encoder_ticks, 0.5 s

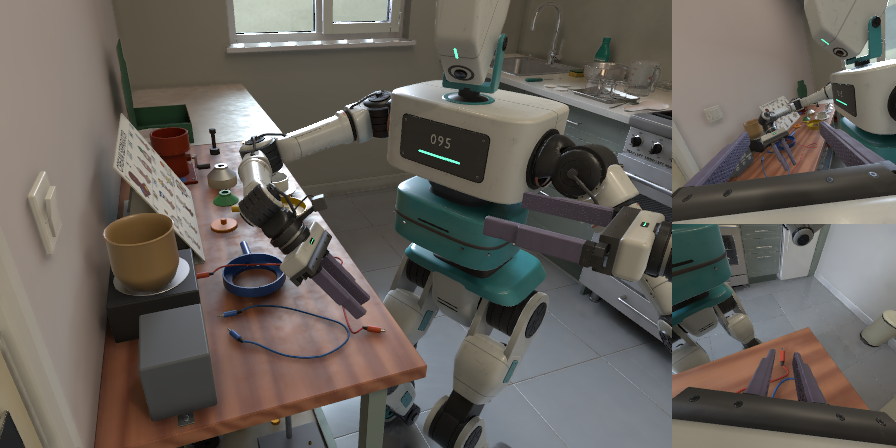R joints 73 28 -76 89 -64 77 -69, 393 29 63, -40 59 -70, 83 56 0, 32. L joints 10 50 34 113 -41 90 -45, 332 255 319, 12 -99 -7, -99 -12 -9, 128. Torso joints 298. Base. Camera 911 507 616, -61 -64 -48, -73 68 1
2877,2362,1182,3057,1323,2922,1267,32,2160,2612,2431,3336,1586,3075,1532,128,298,0,0,2048

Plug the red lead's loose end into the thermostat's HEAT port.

2849,2322,1163,3022,1305,2921,1219,26,2160,2612,2431,3337,1586,3075,1533,128,298,0,0,2048
